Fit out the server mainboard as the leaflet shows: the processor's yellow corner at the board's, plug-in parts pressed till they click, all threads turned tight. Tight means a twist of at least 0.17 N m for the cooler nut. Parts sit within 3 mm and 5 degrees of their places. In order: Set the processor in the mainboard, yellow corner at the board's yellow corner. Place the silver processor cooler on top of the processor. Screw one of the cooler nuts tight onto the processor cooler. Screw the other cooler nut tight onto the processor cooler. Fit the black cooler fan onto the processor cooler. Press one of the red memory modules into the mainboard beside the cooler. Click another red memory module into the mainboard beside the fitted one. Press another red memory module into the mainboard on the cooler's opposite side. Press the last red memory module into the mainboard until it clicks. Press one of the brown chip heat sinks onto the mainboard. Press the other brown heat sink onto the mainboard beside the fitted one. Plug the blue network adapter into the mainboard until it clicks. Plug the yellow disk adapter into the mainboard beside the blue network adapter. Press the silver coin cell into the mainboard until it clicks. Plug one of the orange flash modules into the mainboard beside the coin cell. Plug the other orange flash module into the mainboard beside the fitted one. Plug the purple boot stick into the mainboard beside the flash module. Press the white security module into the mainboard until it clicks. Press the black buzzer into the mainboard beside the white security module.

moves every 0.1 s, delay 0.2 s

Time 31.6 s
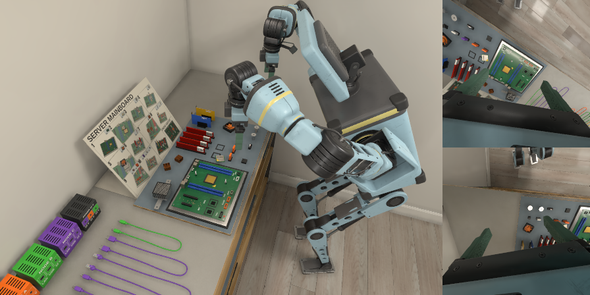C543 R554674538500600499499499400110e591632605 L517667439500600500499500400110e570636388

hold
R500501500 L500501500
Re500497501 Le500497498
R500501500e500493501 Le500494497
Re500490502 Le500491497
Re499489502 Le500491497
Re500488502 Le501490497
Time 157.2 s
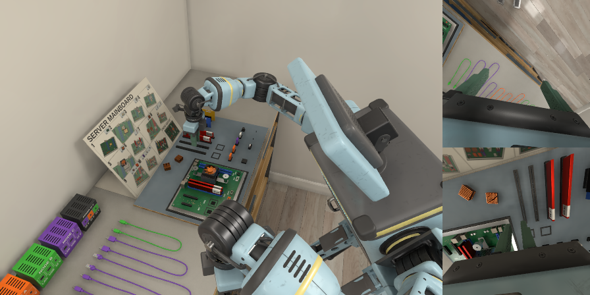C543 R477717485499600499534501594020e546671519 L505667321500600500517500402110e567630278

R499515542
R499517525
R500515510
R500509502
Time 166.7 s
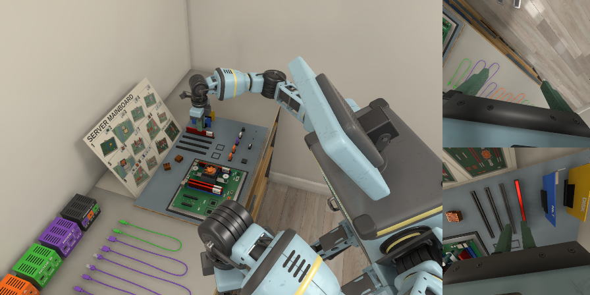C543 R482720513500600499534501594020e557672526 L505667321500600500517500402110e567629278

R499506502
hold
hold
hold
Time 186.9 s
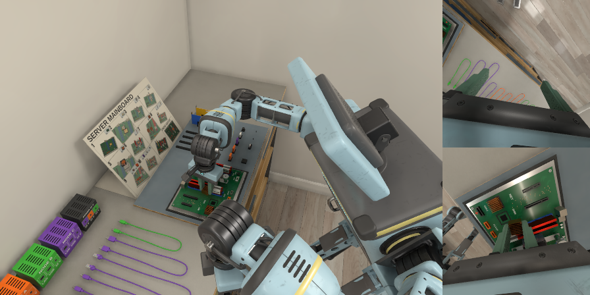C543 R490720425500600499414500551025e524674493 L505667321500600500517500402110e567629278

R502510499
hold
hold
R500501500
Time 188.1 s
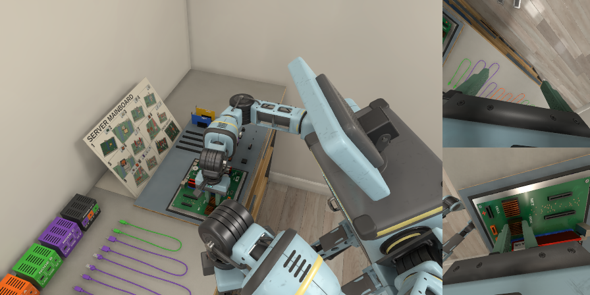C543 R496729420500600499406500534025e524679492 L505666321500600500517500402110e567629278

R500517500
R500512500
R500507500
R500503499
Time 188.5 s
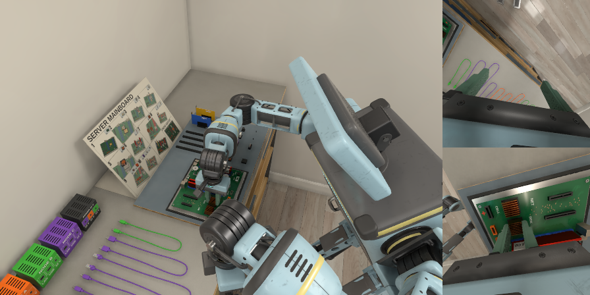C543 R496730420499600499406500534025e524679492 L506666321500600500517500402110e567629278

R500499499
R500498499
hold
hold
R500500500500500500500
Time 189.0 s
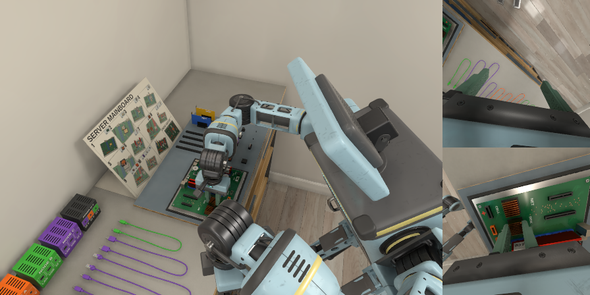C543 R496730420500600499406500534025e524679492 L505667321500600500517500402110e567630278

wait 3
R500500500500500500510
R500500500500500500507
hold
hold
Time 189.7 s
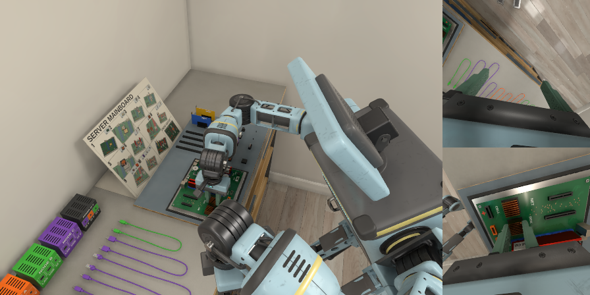C543 R496730420499600499406500534026e524679492 L505667321500600500517500402110e567629278

R500496500
R500486501500501499500
R499476505500503499500
R497469515500506500500
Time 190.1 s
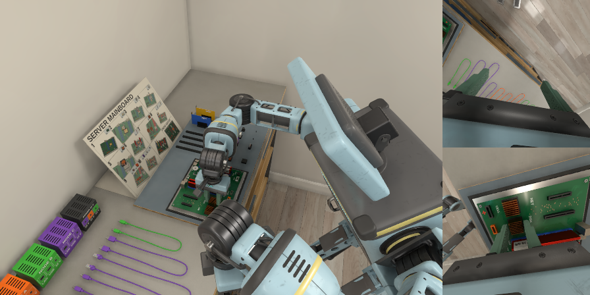C543 R496729420500600499406500534032e524679492 L505667321500600500517500402110e567630278

R496469527500510500484
R494478541500516500500
R493488552500521500500
R492495558500525500500
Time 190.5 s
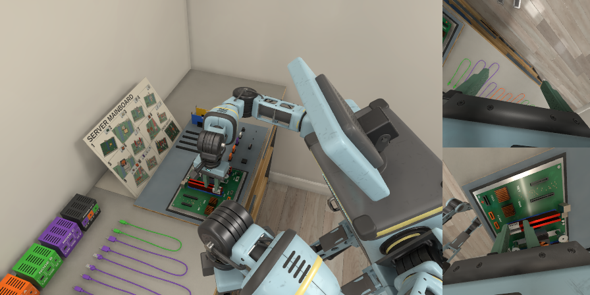C543 R495715429500600499411500545022e526674496 L505667321500600500517500402110e567629278

R491499560501527500500
R491500560501528500500e530496530
R491500561500528500500e529496526
R491500561500527500500e529498523
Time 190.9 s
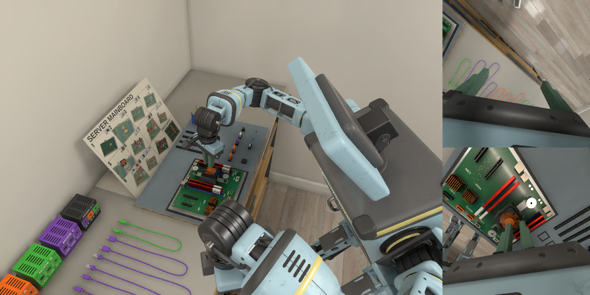C543 R491713455500600499435500576016e538673512 L505667321500600500517500402110e567630278

R491500562500528500500
R491500560500528500500
R491500560501527500500
R491500561501527500500
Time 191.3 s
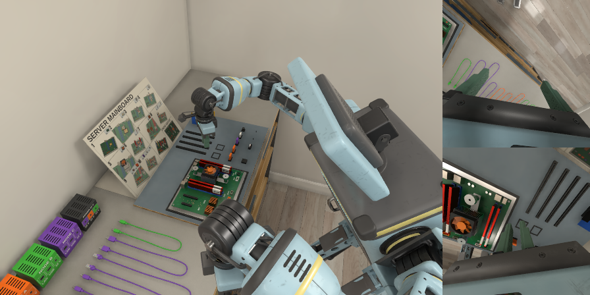C543 R488713482500600499473501596016e551671522 L505666321500600500517500402110e567629278

R491500561501527500500
R491500560501525501500
R491500559501521501500
R491501555500515500500
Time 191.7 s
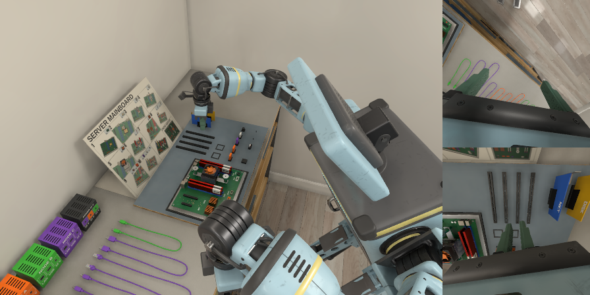C543 R484713509500600499515501599016e558671526 L505667321500600500517500402110e567630278

R493503544500508500500
R495508526501503500500
R497510512
hold
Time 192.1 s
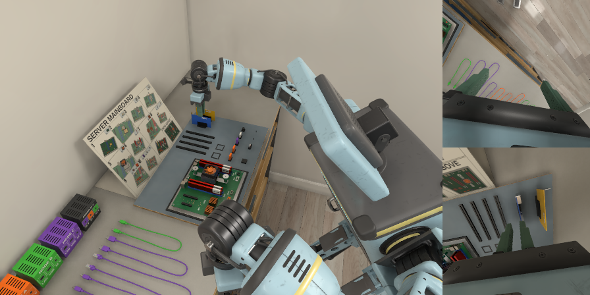C543 R481714531500600499534501594016e557672526 L505667321500600500517500402110e567630278

R500501500
hold
R500500500
R500501500
R500504500
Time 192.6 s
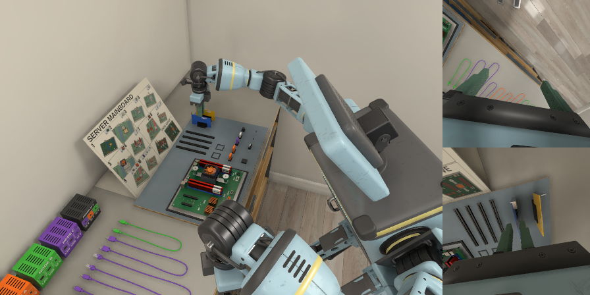C543 R481716533500600500534500594016e557672525 L505667321500600500517500402110e567630278

R499509500
R499513500
R500513500
R500508500e502498501
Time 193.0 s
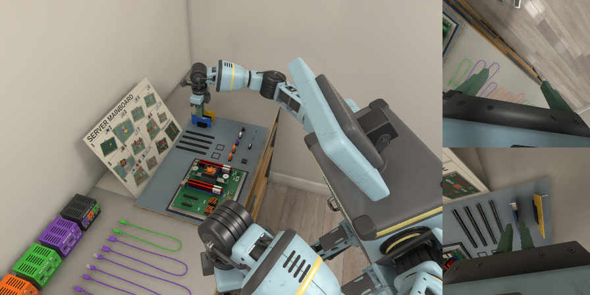C543 R481719533499600500534500594016e557673525 L505667321500600500517500402110e567630278

hold
R500500500
hold
R500500500500500500484
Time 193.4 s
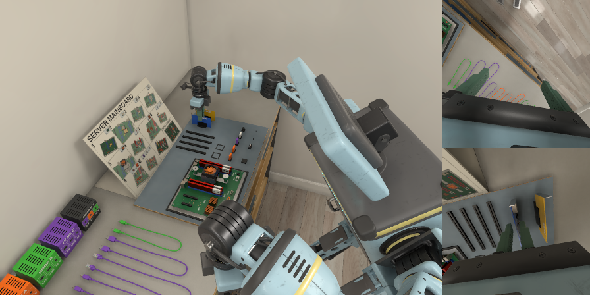C543 R481722533500600500534500594016e557672526 L505667321500600500517500402110e567630278

hold
hold
hold
hold
hold
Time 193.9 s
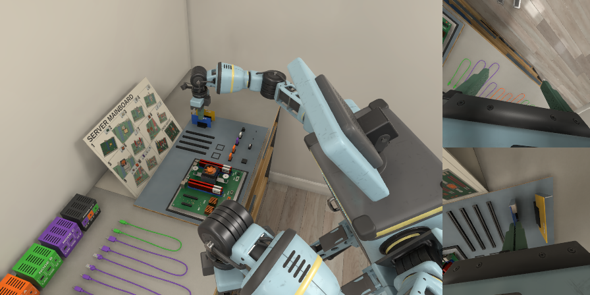C543 R481722533500600500534500594001e557672526 L505667321500600500517500402110e567630278

R500493500
R500485499
R500475494
R499467486
R498467472
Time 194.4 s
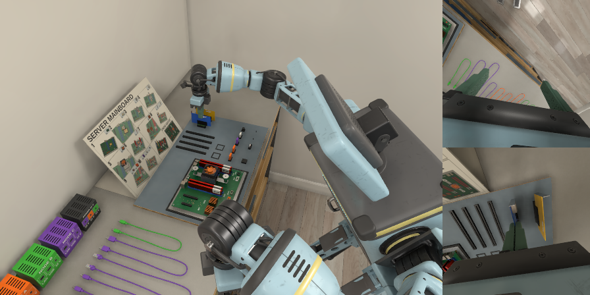C543 R481719533499600500534500594000e557672526 L505667321500600500517500402110e567630278

R497472459500500500500
R497481448
R496488441
R496494439
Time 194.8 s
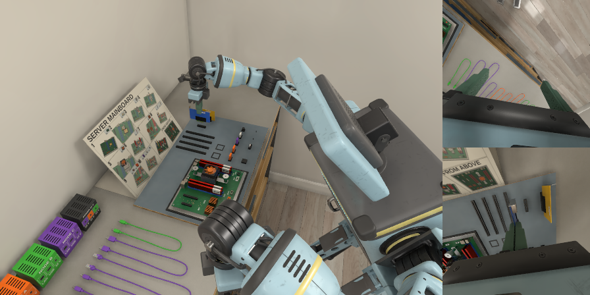C543 R480707524499600500534500594000e555669524 L505667321500600500517500402110e567630278

R496498439e483496488
R496500440e479497484
R496500439e478498482
R496501438e475499478
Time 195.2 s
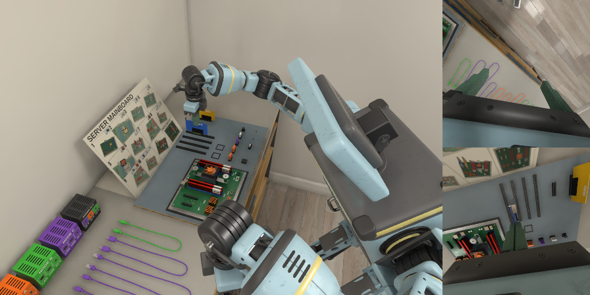C543 R478702495499600500534500594000e548668520 L505667321500600500517500402110e567630278

R496500438
R496499439
R496500439
R496500439
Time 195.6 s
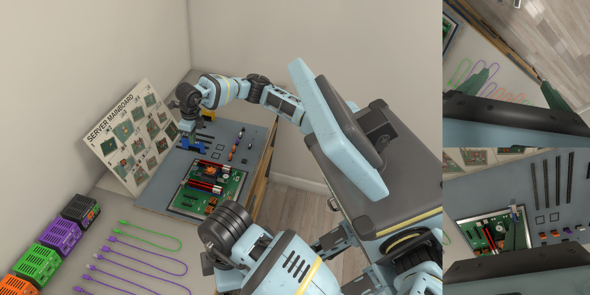C543 R476702471500600500534500594000e537668510 L505667321500600500517500402110e567630278

R496501438
R496505440
R496510443
R497517454
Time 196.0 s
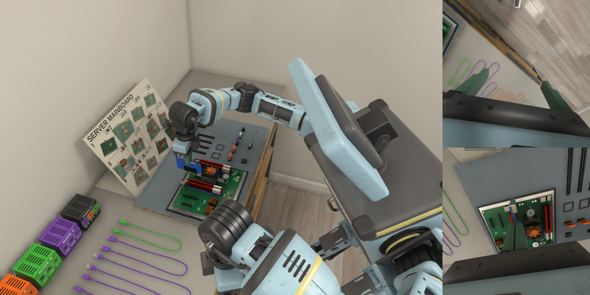C543 R474702440500600500534500594000e525668494 L505667321500600500517500402110e567630278

R498523467
R499523483e496507489
R500518494
R500509499
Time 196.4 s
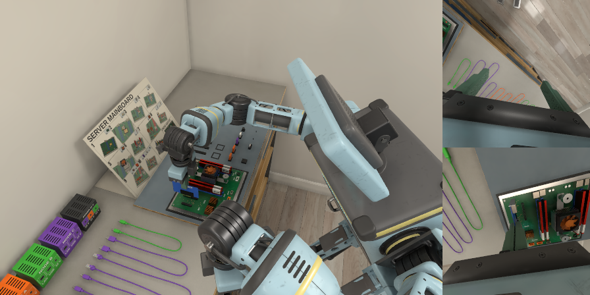C543 R472710419500600500534500594000e518671479 L505667321500600500517500402110e567630278

R500503500
hold
hold
hold
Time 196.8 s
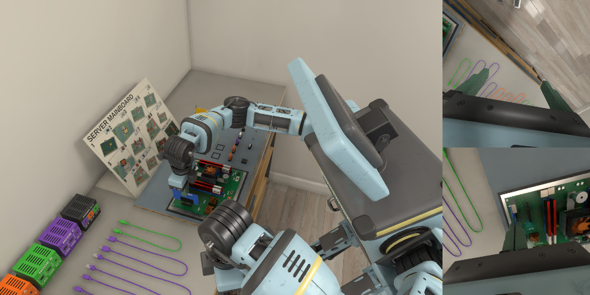C543 R472715417500600500534500594000e517672478 L505667321500600500517500402110e567630278

hold
hold
R500500501
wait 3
R500501500
R500503500499500500500
R500504500
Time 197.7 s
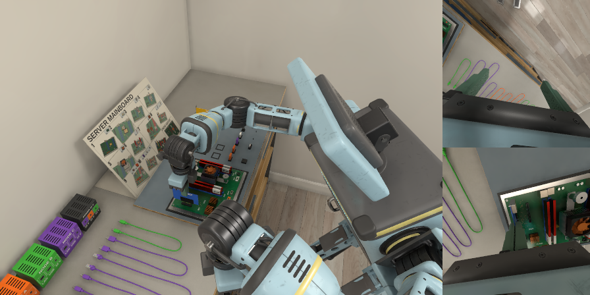C543 R472715418500600499534500594000e518672479 L505667321500600500517500402110e567630278

R500505500
R500507500
R501510500
R501511500
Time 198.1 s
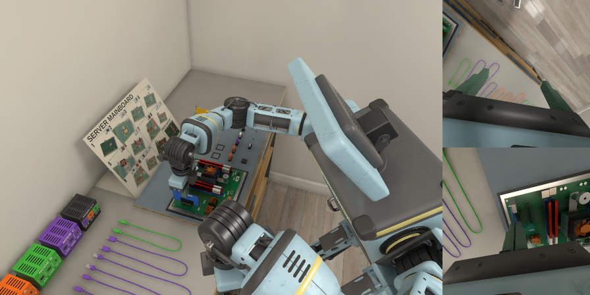C543 R472717418500600498534501594000e518673479 L505667321500600500517500402110e567630278

R500512500
R500514500
R500513500
R500509500
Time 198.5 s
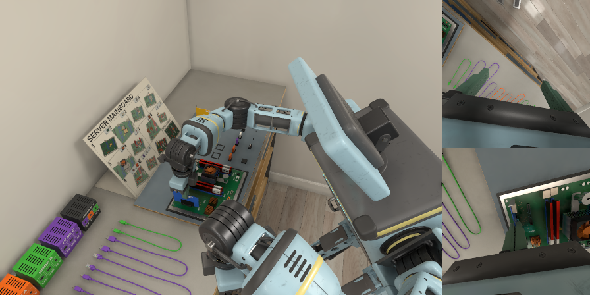C543 R472718418499600499534502594000e518674479 L505667321500600500517500402110e567630278

R500505500
R500502500
R500498500
R500498500500500500500
hold
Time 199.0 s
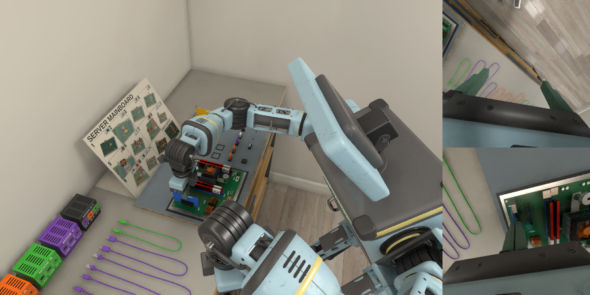C543 R472718418500600499534501594000e518674479 L505667321500600500517500402110e567630278

hold
R500498500500500500510
R500498500500500500509
hold
hold
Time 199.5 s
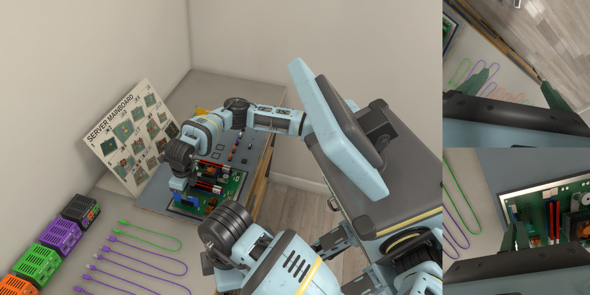C543 R472718418500600499534501594010e518674479 L505666321500600500517500402110e567630278

R500495501
R501486502
R501479508
R502476517
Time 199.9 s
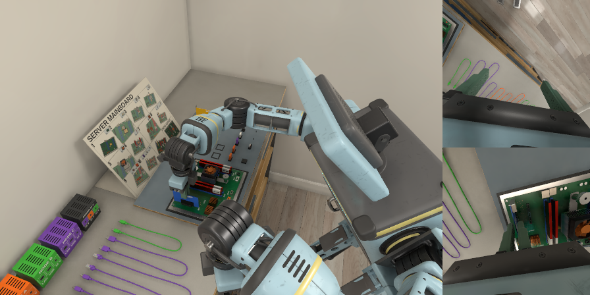C543 R472716418500600499534501594009e518673479 L505667321500600500517500402110e567630278

R503479530500500500507
R504487543
R504495553
R505499558
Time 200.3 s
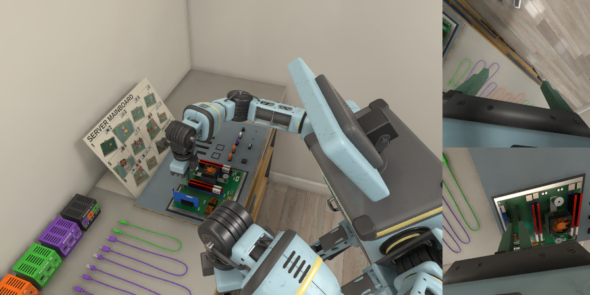C543 R473707428500600499534501594016e520669485 L505667321500600500517500402110e567630278

R506500560
R506500560
R506500560e529498534
R506501560e530498531
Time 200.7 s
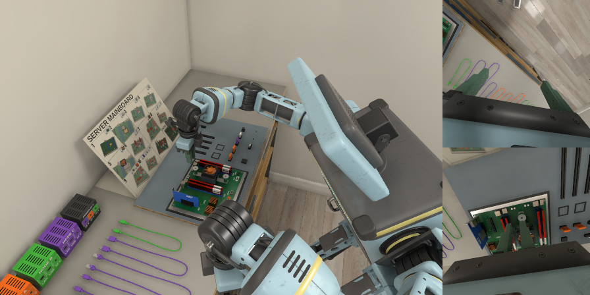C543 R476706454500600499534501594016e530670502 L505667321500600500517500402110e567630278

R505500560e529499527
R505501561
R505500560
R505499560
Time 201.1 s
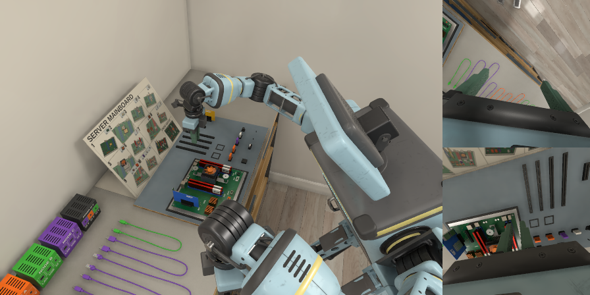C543 R479706480499600499534501594016e543670516 L505667321500600500517500402110e567629278

R505500560
R505500560
R506500560
R506501560
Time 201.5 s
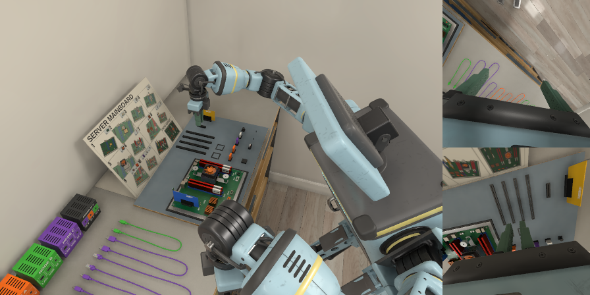C543 R481706507499600499534502594016e554670523 L505667321500600500517500402110e567630278

R505502558
R504504554
R504510545
R503518532
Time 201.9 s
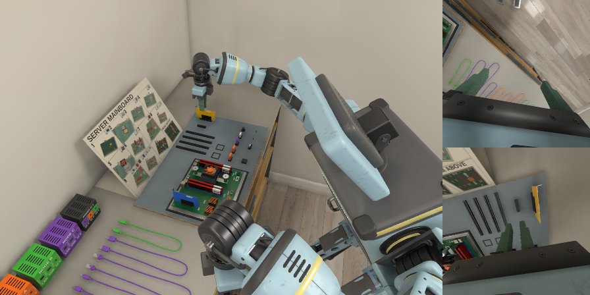C543 R484707533499600499534502594016e559670526 L505667321500600500517500402110e567630278

R501522519
R500521508
R500514502
hold
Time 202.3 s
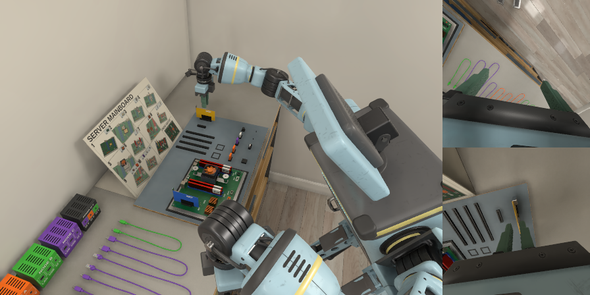C543 R485713546499600499534501594016e559671526 L505667321500600500517500402110e567630278

hold
R499500500
hold
hold
hold
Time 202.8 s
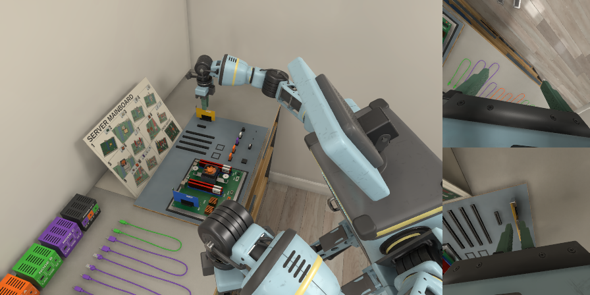C543 R485717546499600499534501594016e559672527 L505667321500600500517500402110e567629278

R500500499
hold
hold
hold
R500503500
